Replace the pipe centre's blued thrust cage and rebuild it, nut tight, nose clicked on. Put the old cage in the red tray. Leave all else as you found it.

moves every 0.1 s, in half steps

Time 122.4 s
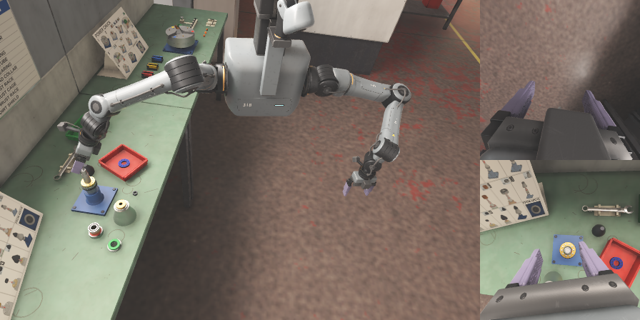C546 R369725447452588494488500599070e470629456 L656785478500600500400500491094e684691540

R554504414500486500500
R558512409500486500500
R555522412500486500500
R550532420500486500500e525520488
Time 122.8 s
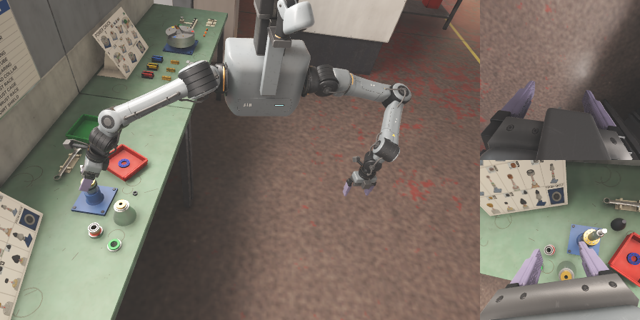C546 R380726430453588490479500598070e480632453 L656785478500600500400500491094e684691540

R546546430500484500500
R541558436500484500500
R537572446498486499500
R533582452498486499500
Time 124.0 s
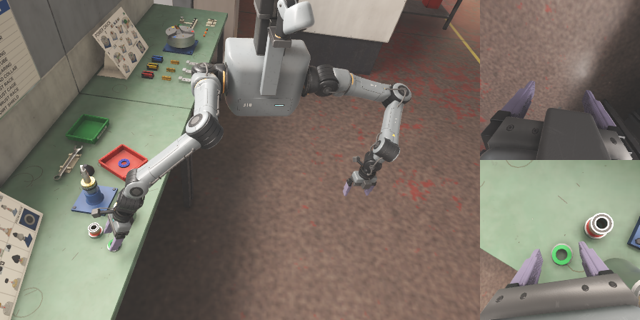C546 R400775399459588476450500587070e485670442 L656785478500600500400500491094e684691540

hold
R500500500
R500502500
R498516499
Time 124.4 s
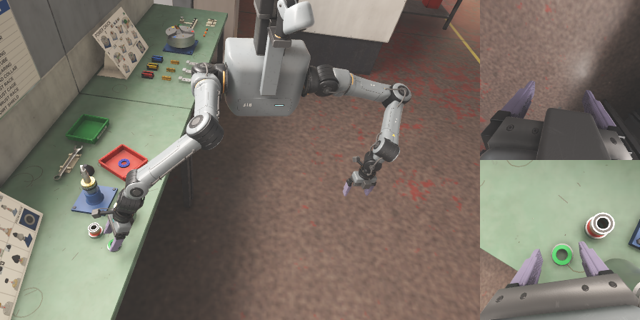C546 R400775399459588476450500586070e485670442 L656785478500600500400500491094e684691540

R498530499
R499532502
R499526502e501530498
R500520500e509530501
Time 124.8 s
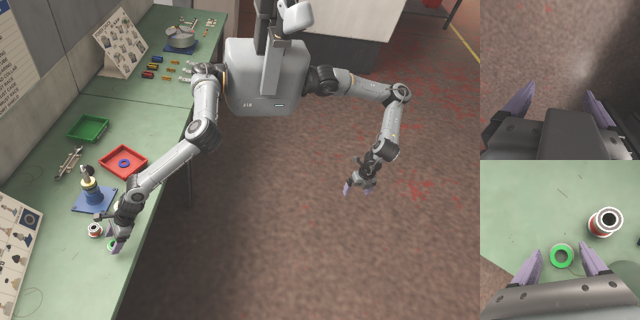C546 R400781399459588476450500586070e484676442 L656785478500600500400500491094e684691540

R502518501e503524499
R500510500
hold
hold
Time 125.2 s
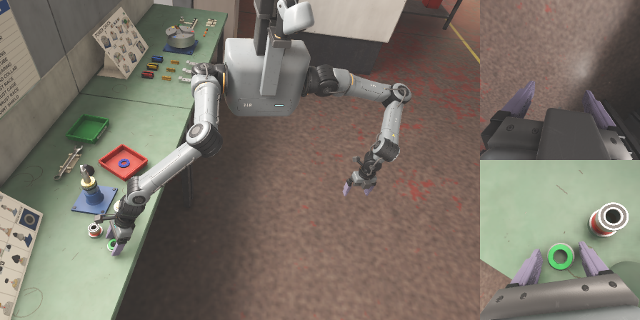C546 R400784399459588476450500586070e485679442 L656785478500600500400500491094e684691540

R500500500500500500460
R500500500500500500460
R500500500500500500460
hold
R500500500500500500460
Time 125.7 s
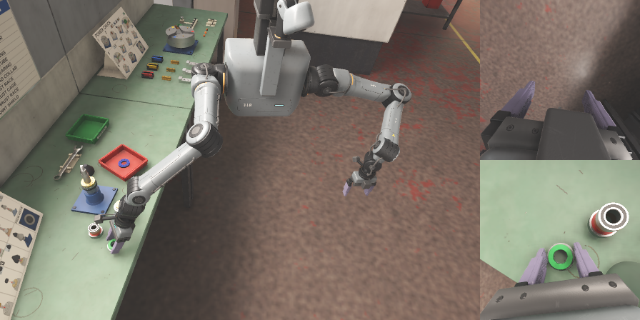C546 R400784399459588476450500586050e485679442 L656785478500600500400500491094e684691540

R500500500500500500490
R500500500500500500490
R500500500500500500490
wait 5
R500484500
R500466500
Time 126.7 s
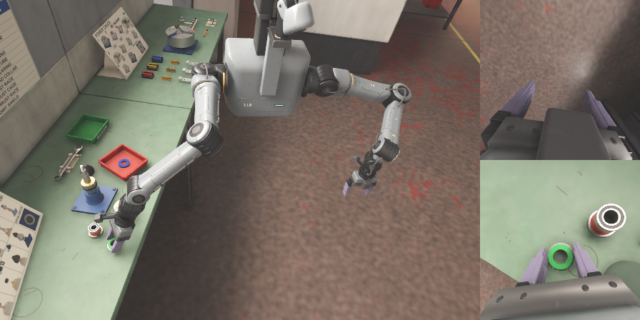C546 R400782399459588476450500586050e485678442 L656785478500600500400500491094e684691540

R499442497
R501428498
R498416499
R499414502
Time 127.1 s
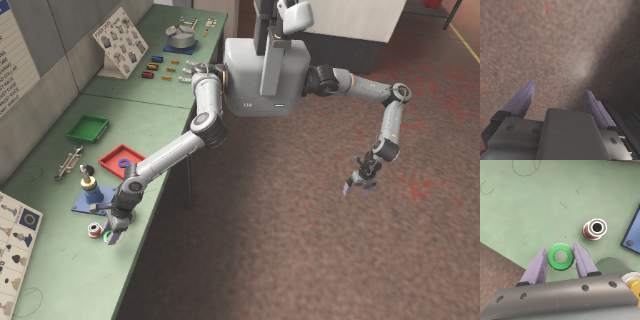C546 R400765399459588476450500586050e488668442 L656785478500600500400500491094e684691540

R494414505500502500500
R487416515500504500500
R480416530500510500500
R471414543502516501500
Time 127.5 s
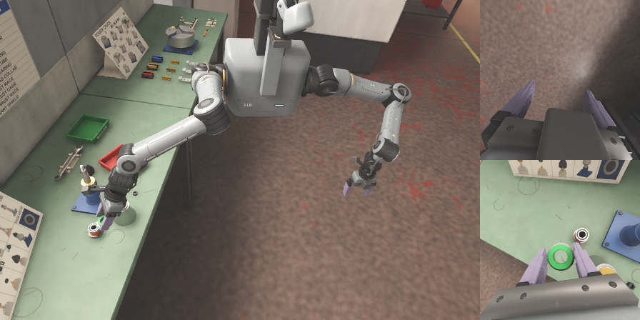C546 R397747404457588478455500589050e490657445 L656785478500600500400500491094e684691540

R466414550500516500500
R463420554500516500500e487444515
R458432561500518500500
R455444566500518500500
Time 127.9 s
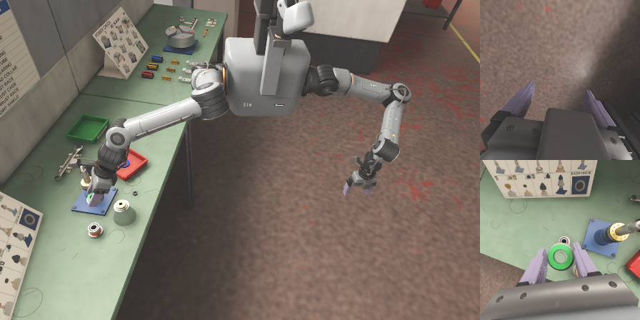C546 R388730417455588483467500594050e488645448 L656785478500600500400500491094e684691540

R452460574500518500500
R450472580502518501500
R447482585502518501500
R443492590500518500500
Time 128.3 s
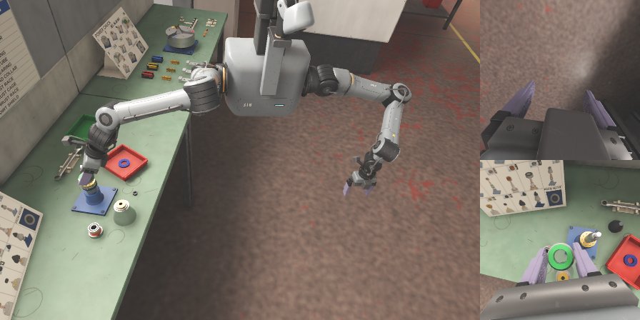C546 R377725435453588490480500598050e482641449 L656785478500600500400500491094e684691540

R442496591500518500500e445488506
R444498585500516500500
R460510562500512500500
R477520537500508500500
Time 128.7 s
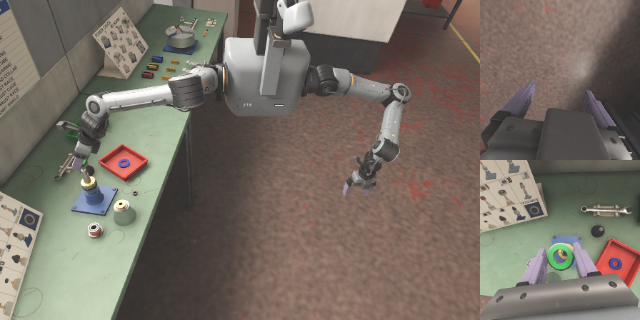C546 R367726451452588495490500600050e471639450 L656785478500600500400500491094e684691540

R491516516
R497506505
hold
hold
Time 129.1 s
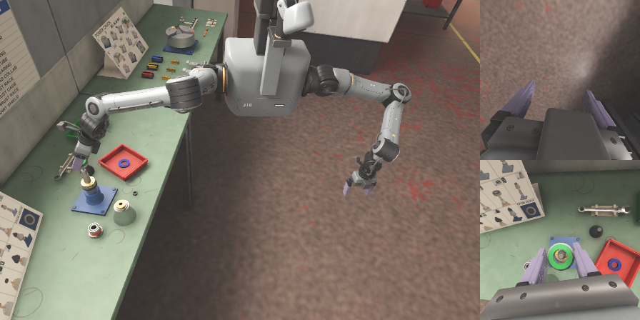C546 R366728453452588496491500600050e469641450 L656785478500600500400500491094e684691540

R501510498
R502522497
R501530498
R500534500
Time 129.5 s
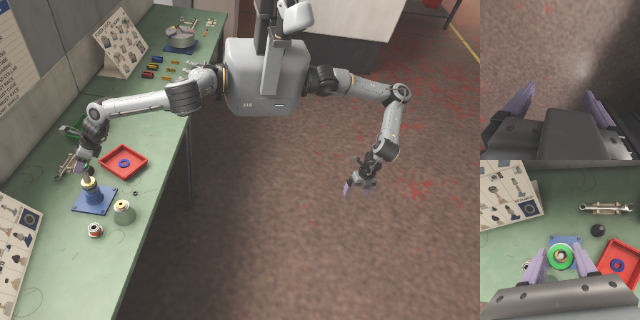C546 R366733452452588496491500600050e469643449 L656785478500600500400500491094e684691540

R500542500
R500548500
R500552500
R500550500
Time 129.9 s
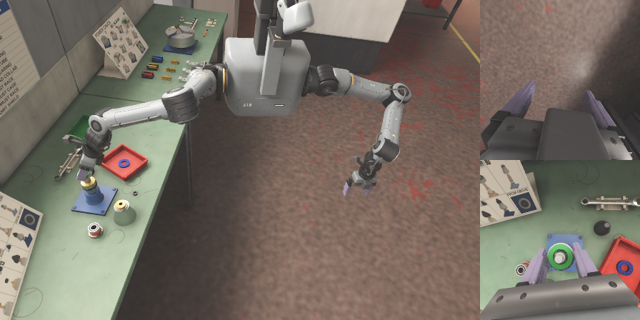C546 R366744452453588496491500600050e466649446 L656785478500600500400500491094e684691540

R500542500
R500534500
R500528500
R500520500
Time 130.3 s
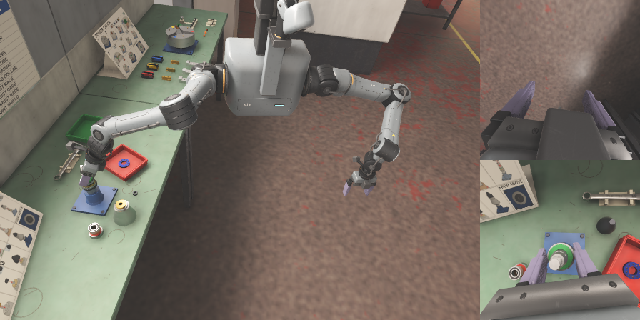C546 R366752452453588495491500600050e465655445 L656785478500600500400500491094e684691540

R500510500
hold
hold
R500500500500500500517
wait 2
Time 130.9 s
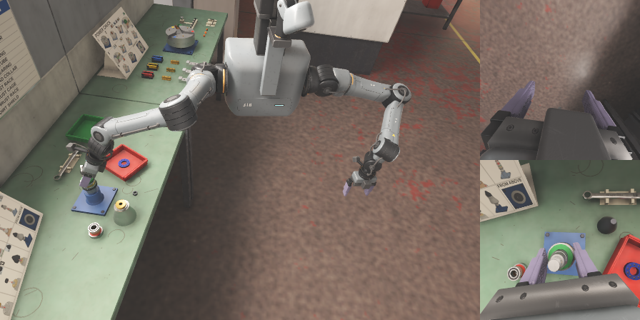C546 R366753452452588496491500600050e464656445 L656785478500600500400500491094e684691540

hold
hold
hold
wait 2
R500470500e505474506
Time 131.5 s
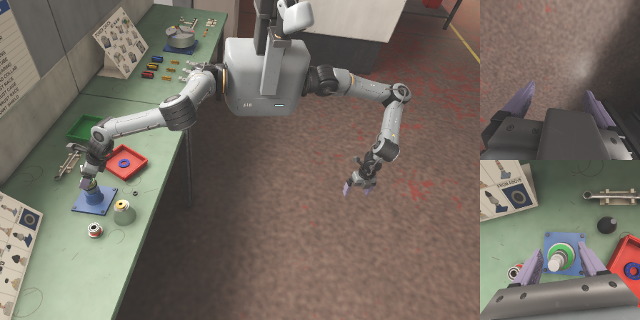C546 R366753452452588496491500600067e464656445 L656785478500600500400500491094e684691540

R500438500
R499414497
R499406497500500500503
R504410491501498498500
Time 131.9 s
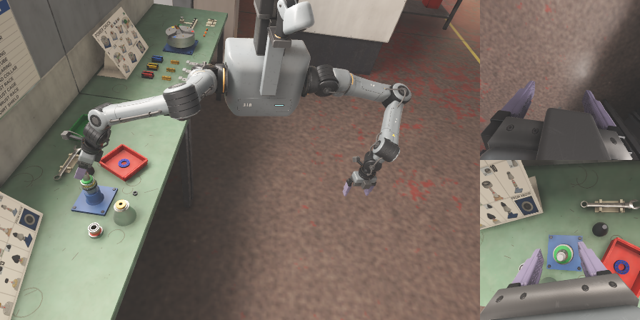C546 R366735452452588495491500600067e468645448 L656785478500600500400500491094e684691540

R507424476502492497500
R516456445504476491500
R525488420506458485500
R532510408507452483500
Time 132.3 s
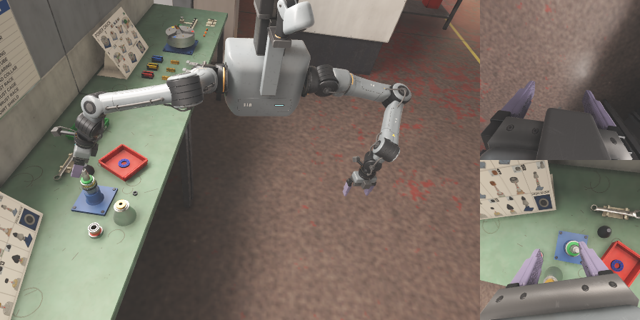C546 R370725441459591490473498596070e469639451 L656785478500600500400500491094e684691540

R533520406508452481500e468500505
R530534417508450481500
R524546429507450483500
R520564446510452485500
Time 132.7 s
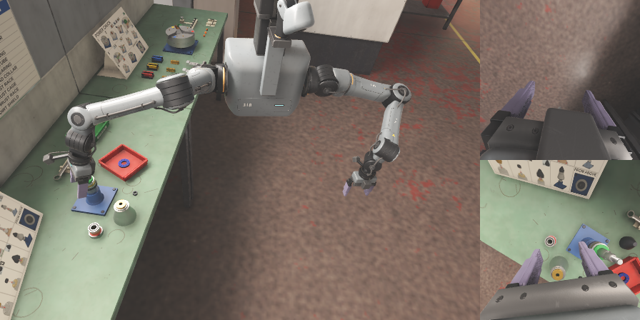C546 R376732422477596484439499579070e461642451 L656785478500600500400500491094e684691540

R517578461513452487500
R515590474515452489500
R512598482517452490500
R509602487517452490500
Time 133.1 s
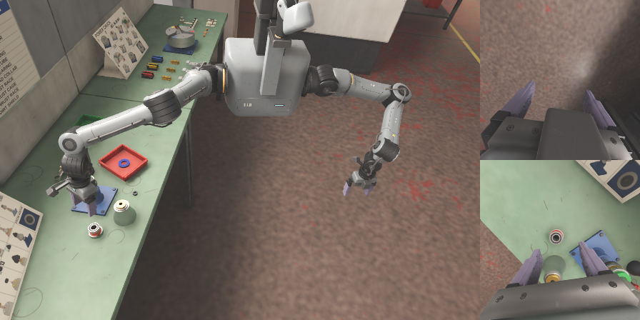C546 R379751416491599491414497552070e451656448 L656785478500600500400500491094e684691540

R508598488515452489500
R507584490511460491500
R505562493509470494500
R502534497505484496500
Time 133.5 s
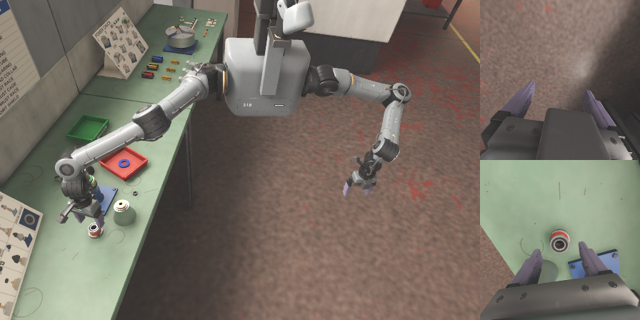C546 R381770414499600500403499523070e440672450 L656785478500600500400500491094e684691540

hold
hold
hold
R501526498
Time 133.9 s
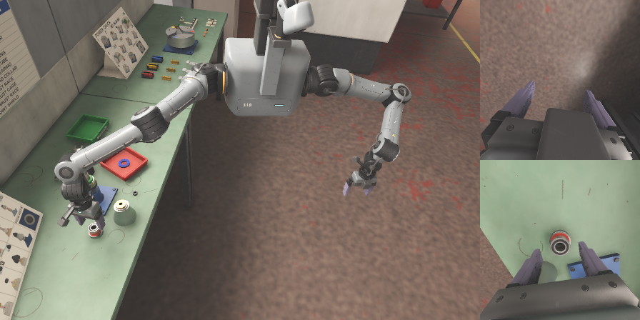C546 R381771413500600500402500521070e439673451 L656785478500600500400500491094e684691540

R499550497
R500554500
R500546500
R499536497
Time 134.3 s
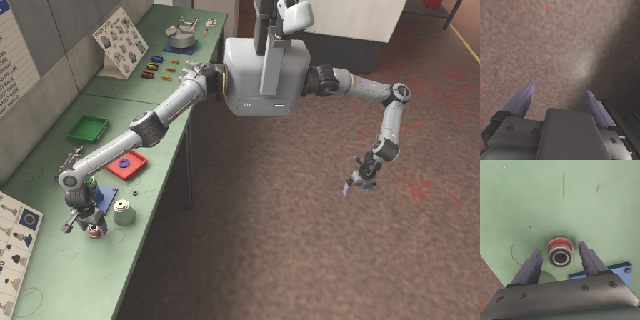C546 R381782413500600500402500521070e437681452 L656785478500600500400500491094e684691540

R498526499
R500514500
hold
hold
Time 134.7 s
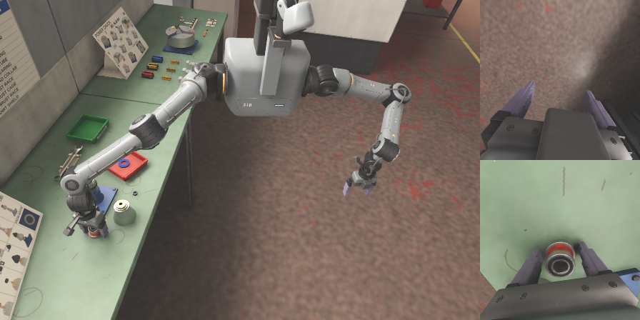C546 R381785413500600500402500521070e436684453 L656785478500600500400500491094e684691540

R500498500500498500460
R500500500500498500460
R500500500500500500460
hold
hold
